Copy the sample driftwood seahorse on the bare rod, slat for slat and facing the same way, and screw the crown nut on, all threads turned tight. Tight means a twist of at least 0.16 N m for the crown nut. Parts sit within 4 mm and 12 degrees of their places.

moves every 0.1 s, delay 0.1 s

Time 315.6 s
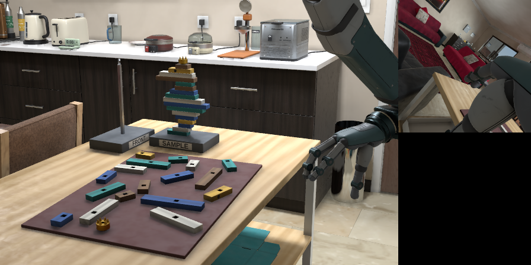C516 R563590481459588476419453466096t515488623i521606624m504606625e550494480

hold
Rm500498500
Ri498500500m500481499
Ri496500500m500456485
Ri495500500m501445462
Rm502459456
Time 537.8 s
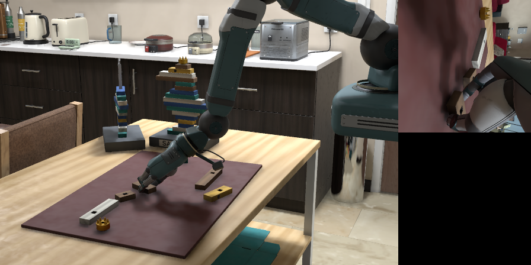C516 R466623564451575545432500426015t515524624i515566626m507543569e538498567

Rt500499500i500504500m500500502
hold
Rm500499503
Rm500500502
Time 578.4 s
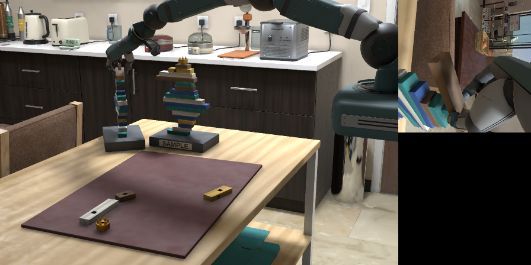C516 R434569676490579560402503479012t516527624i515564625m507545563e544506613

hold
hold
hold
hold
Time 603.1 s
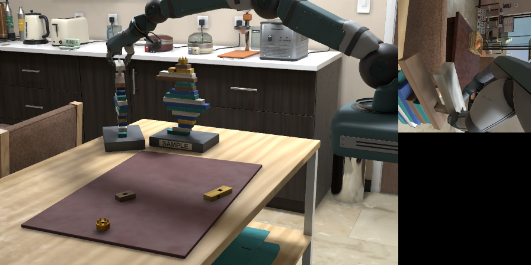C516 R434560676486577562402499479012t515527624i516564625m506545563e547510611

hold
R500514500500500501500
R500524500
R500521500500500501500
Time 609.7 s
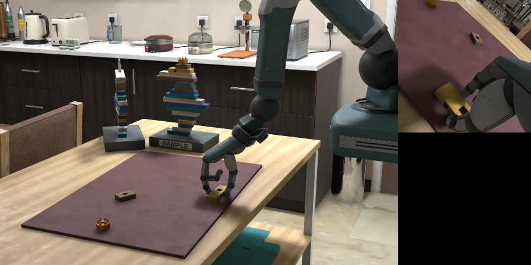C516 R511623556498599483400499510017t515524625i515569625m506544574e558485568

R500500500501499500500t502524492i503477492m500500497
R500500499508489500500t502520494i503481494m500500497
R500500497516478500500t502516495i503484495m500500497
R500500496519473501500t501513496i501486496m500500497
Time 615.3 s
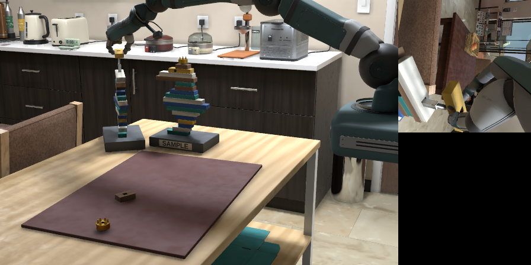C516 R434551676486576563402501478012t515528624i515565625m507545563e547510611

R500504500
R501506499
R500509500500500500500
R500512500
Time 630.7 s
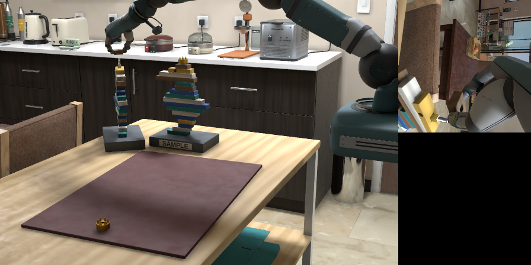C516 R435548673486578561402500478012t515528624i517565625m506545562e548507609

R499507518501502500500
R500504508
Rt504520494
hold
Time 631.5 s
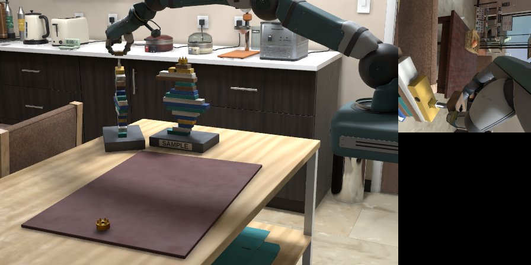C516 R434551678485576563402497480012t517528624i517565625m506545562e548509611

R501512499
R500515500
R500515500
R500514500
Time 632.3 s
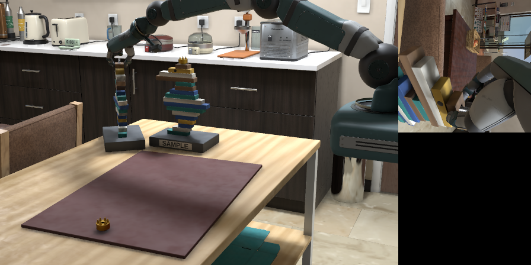C516 R434560678484576564402497480012t517528624i517565625m506545562e548510612

hold
R500502500
R500503500t501521494i502481494
hold
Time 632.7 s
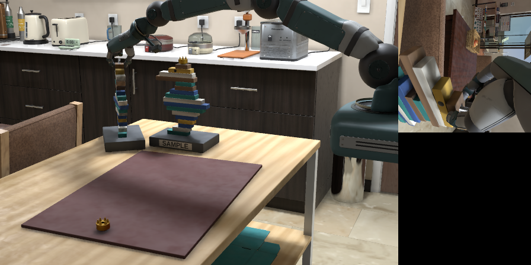C516 R434561678484576564402497480012t517528624i516565625m506545562e547510612

hold
hold
Rt501515495i501484495
Rt500505499i500495499
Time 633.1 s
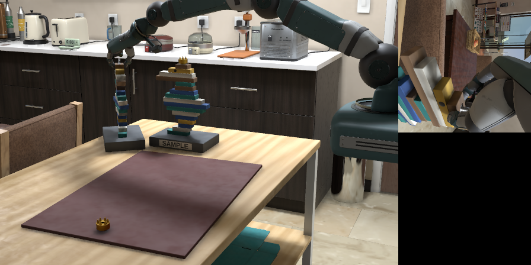C516 R434561678484576564402497480011t516528624i516565625m506545562e547510612

Rt500499500i500501500
Rt500497500i501503500
Rt501495500i501505500
Rt500490500i500510500m500499505
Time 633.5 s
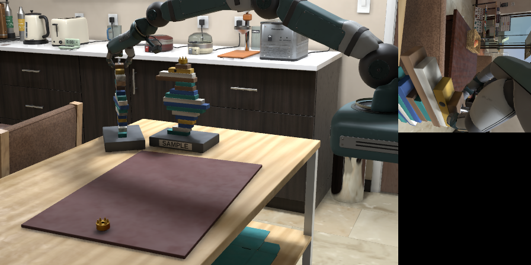C516 R434561678484576564402497480017t516525624i516569625m506545562e547510612

Ri500508500m500499506
Rt499495500i499504500m500500506
Rm500500506
Rm500500506
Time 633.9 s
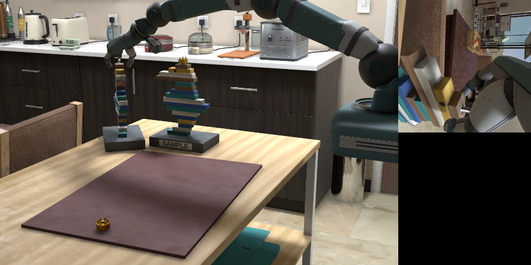C516 R434561678484576564402497480028t515517624i515576626m506544569e547510612

hold
hold
R500498498m500500501
R502490490500499500500
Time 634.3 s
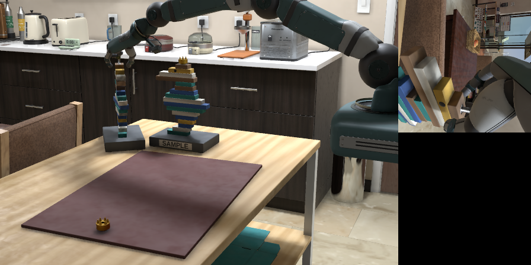C516 R434561677484576564402497480028t515517624i515576626m506544574e547509611

R504483482500498500500
R505479478500497500500
R505481480
R503488488
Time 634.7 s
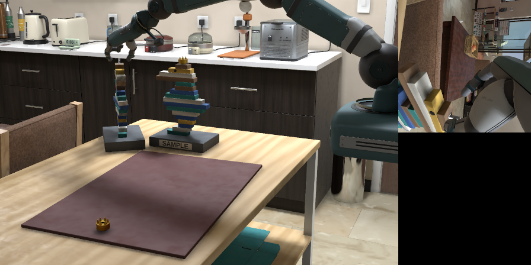C516 R436553669482575563403497476027t515517624i515576626m506544574e551500607

R501496495500499499500
hold
R500500500500500500500
hold
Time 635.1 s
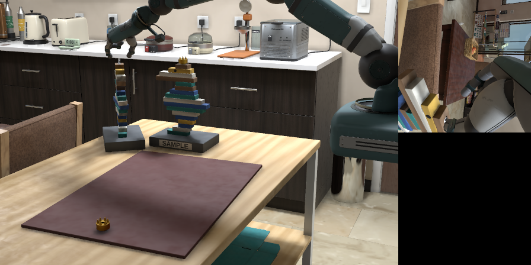C516 R436552668482575563403497476027t515517624i515576626m506544574e552499606

hold
hold
R499497500e500498500
R500491500e500492500
R500484500e500485500
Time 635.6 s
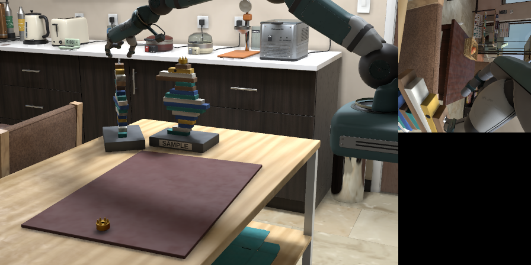C516 R436551668482576563403497476027t515517624i515576626m506544574e552498606

R500479500e500480500
R500474500e500478500
R500475500e500478500
R500478500e500479500
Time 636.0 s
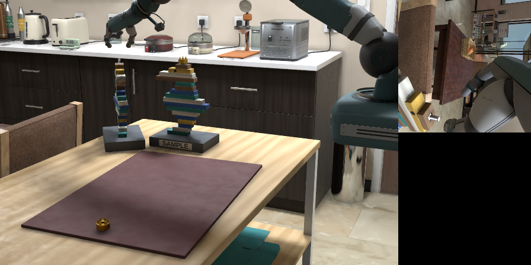C516 R436542668482575563403497476027t515517624i515576626m506544574e552491606

R500480500e500479500
R500479500e500479500
R501478500e500479500
R501480500e500480500
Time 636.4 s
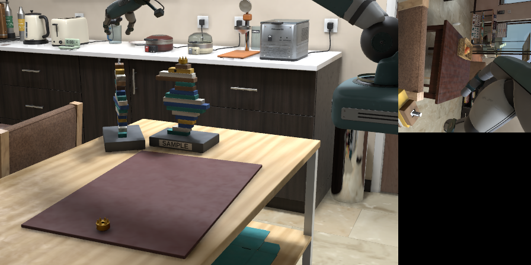C516 R436533668482576563403497476027t515517624i515576626m506544574e552482606

R500482501e500481500
R500481501e500480500
R500480500e500479500
R500479500e500479500
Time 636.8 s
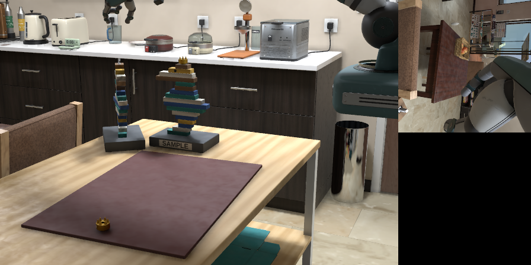C516 R436524668482575563403497476027t515517624i515576626m506544574e552473606

R500480500e500479500
R500484500e500480500
R500490500e499485500
hold
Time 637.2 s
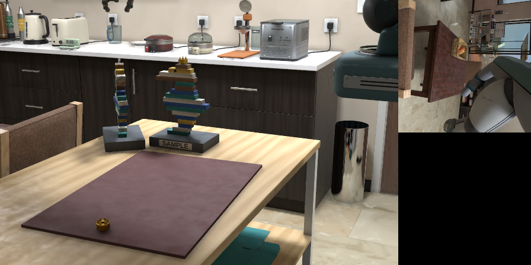C516 R436515668482576563403497476027t515517624i515576626m506544574e552462606

R500499500
hold
hold
hold
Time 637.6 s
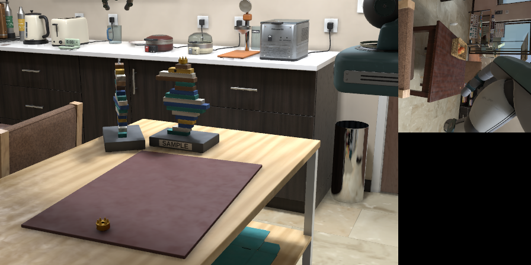C516 R436515668482576563403497476027t515517624i515576626m506544574e552462606

B501500500
B504500500
B507500500
B506500500
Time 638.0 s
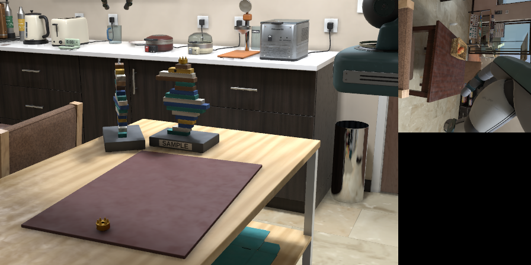C516 R435514669482575563403497476027t515517624i515576626m506544574e550462607

hold
hold
R503499477495501501500
R503502455490502502500
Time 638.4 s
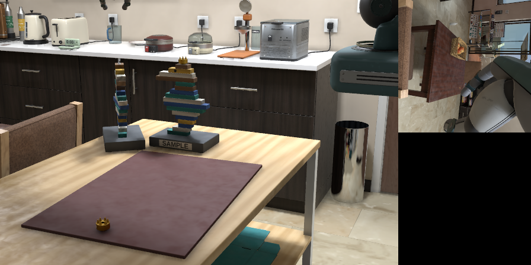C516 R435515665482577561403496476027t515517624i515576626m506544574e550460606

R504510445489502503500
R505519444488502503500
R504525446488502502500
R503527447488502501500
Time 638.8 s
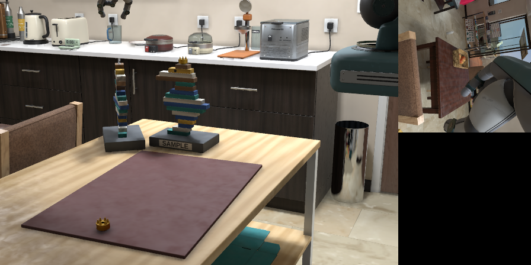C516 R436521644480585549403489480027t515517624i515576626m506544574e554454599

R503528447488502501500
R504528447488502501500
R504529447488502500500
R503530447489502500500
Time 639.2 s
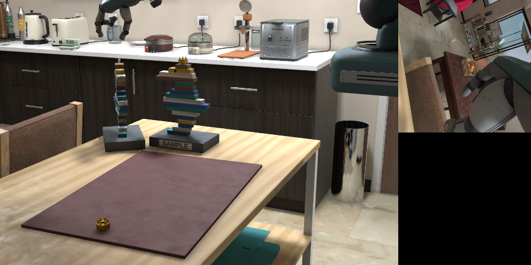C516 R438534621480592534402484486027t515517624i515576626m506544574e554451592

R503531447489501500500
R503532447489501499500
R503532448489502499500
R503532449489502499500
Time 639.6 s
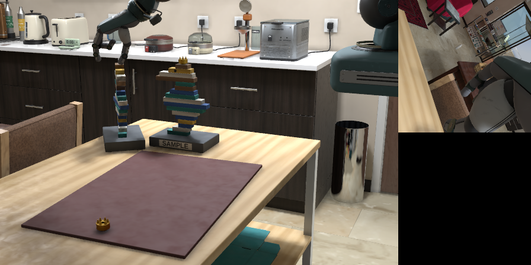C516 R440549595482597517402483492027t515517624i515576626m506544574e550453584

R503533449490501499500
R503533449490501499500
R503533449490502498500
R503534449490502498500
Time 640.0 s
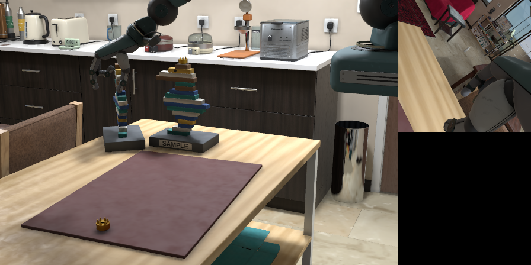C516 R441562576484599504401484496027t515517624i515576626m506544574e547457578

R503535449490501498500
R503535450491501498500
R504535451491502497500
R504536451491502497500
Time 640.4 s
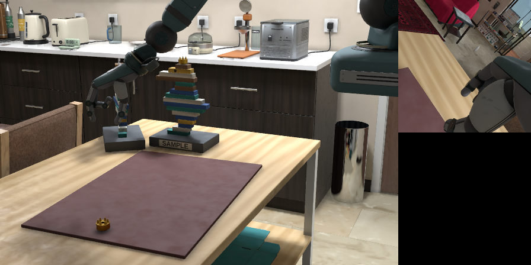C516 R443578554488599491401488500027t515517624i515576626m506544574e541466570

R503537451491502497500
R503538452491502497500
R503538453492502497500
R503539454492502497500
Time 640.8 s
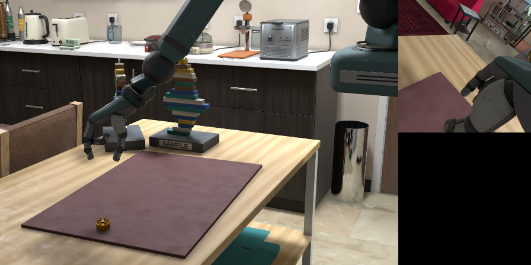C516 R445596530493597477400494505027t515517624i515576626m506544574e534482558

R503537460493502497500
R502535467495502498500
R502529477496501499500
R502523486
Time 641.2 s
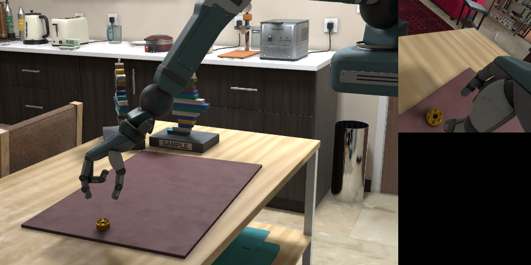C516 R446611515497595469400499507027t515517624i515576626m506544574e532497551

R501513494499500500500
R500505498
hold
hold
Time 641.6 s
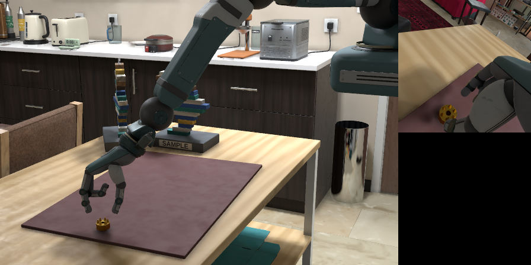C516 R446615513497595468400499508027t515517624i515576626m506544574e532500550

R501504496
R502509493500499500500
R502513494
R501514498
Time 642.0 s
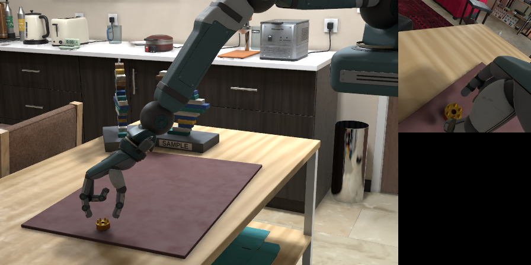C516 R447618511497595468400499507027t515517624i515576626m506544574e532502549

R500513500
R500510501
hold
hold
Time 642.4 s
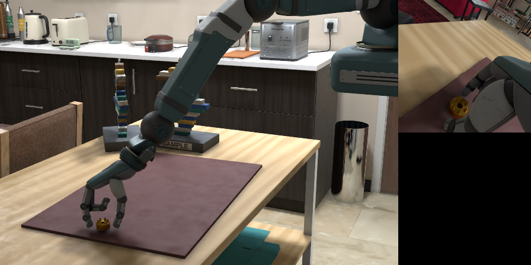C516 R447623511497595468400499506027t515517624i515576626m506544574e531507549

R500500500
hold
Rt500505500i500494500
hold
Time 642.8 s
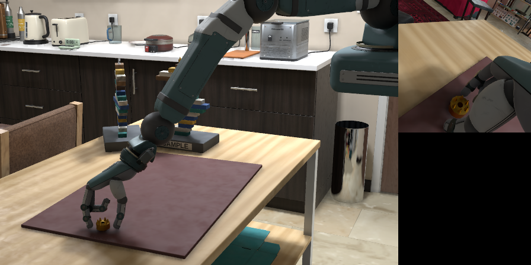C516 R447623511497595468400499507027t515517624i515576626m506544574e531508549

Rt500505500i500494500
Rt500504500i500494500
Rt500504500i500494500
Rt500504500i500494500
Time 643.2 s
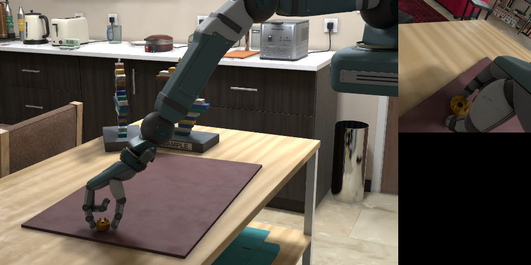C516 R447623511497595468400499507018t515523624i515568626m506544574e531508549

Rt500504500i500494500
Rt500501500i500498500
Rt500506499i501492498m500500499
Rt501512497i502487496m500500497
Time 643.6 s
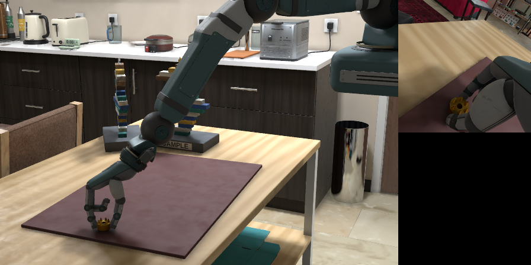C516 R447623511497595468400499507014t515525625i515565626m506544574e531508549

Rt501516495i502484494
Rm500500497
R500497501t501517496i503484495m500500497
R500489507500501500500m500500497
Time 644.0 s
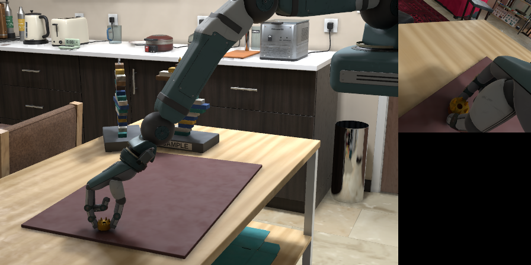C516 R447623511497595468400499507013t515526624i515563625m506544571e531508549

R499479515500503500500m500500497
R499472526500504500500
R498468537500506499500m500500497
R497467547500508499500
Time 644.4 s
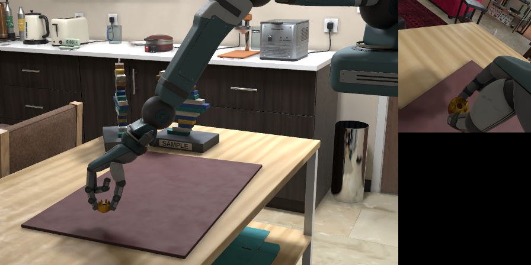C516 R446611522495595468401499513012t515526624i516564626m507544567e531495554

R497467552500508500500t502517496m500500497
R497467555500509500500
R497468557500509499500
R497470558500509499500m500501498
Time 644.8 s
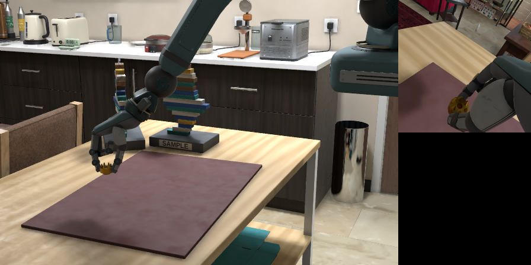C516 R444597545491595469403499526012t515527625i516564626m507544564e533481565

R496471558500510500500
R496472559500510500500
R497472560501509499500
R497472559501509499500
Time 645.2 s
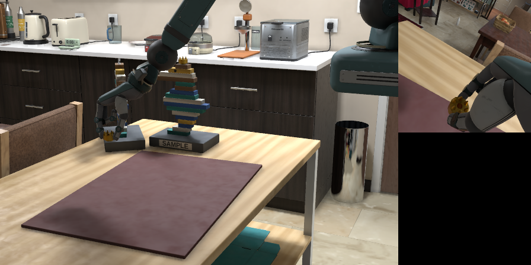C516 R443585570487595471408500540013t515527625i516564626m507545562e537471577

R497473560500510500500
R497474560500510500500t503516495
R496475560500510500500
R496475561500509500500
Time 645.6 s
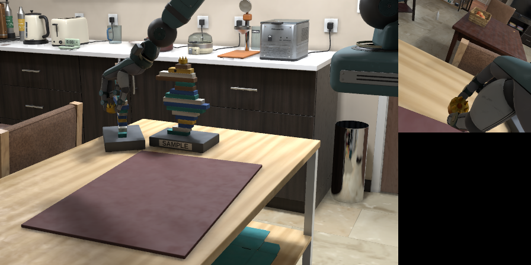C516 R441575592483595472414500552013t515527624i516564626m507545562e540467585

R497476561500509500500
R497476560500509500500
R497476561500509500500
R497477561501509500500
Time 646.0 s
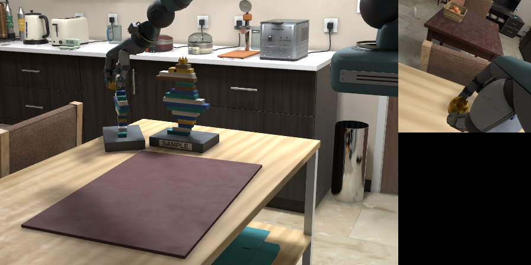C516 R439563622479595475424500565013t516527624i516564626m507545562e544465597

R497478561501508500500
R497479562500508500500
R497480563500509500500
R497481563500508501500
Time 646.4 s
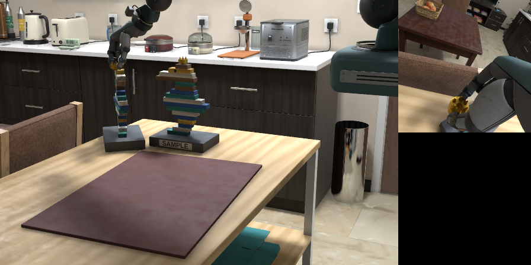C516 R437554648477595478433500574013t516527624i516564626m507545562e545469607

R497484562501508501500
R498488558500507500500
R498493551500506500500
R498501539501505501500
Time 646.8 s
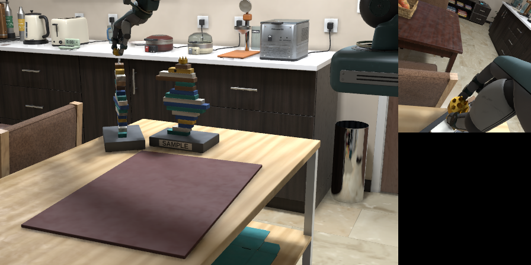C516 R435548673475595481441501581013t516527624i516564626m507545562e543482617

R499508527501503501500
R500506515
R500502505
hold
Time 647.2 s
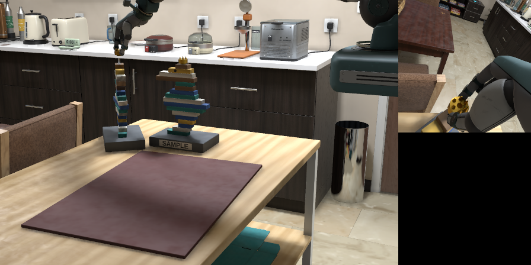C516 R435551680473595482443500582013t516527624i516564626m507545562e542491621

hold
R499502501501499500500
R498505501502498500500
R498505501
